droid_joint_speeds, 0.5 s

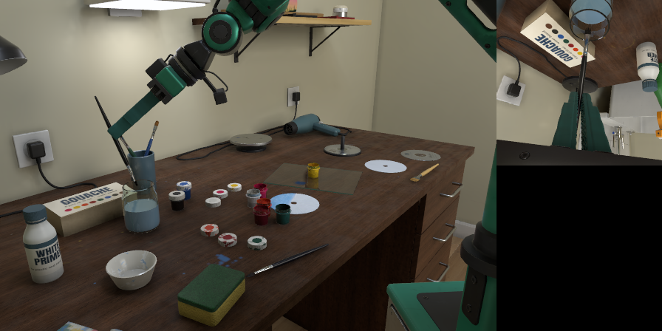R joints -81 40 -52 92 -60 -2 -9, 615 648 211, -1 78 -63, -100 -2 0, 7. Camera -122 421 377, 95 -3 -32, -4 -100 -2

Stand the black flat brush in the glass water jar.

[0.05, 0.16, 0.05, 0.19, -0.02, -0.25, -0.22, 1.00]
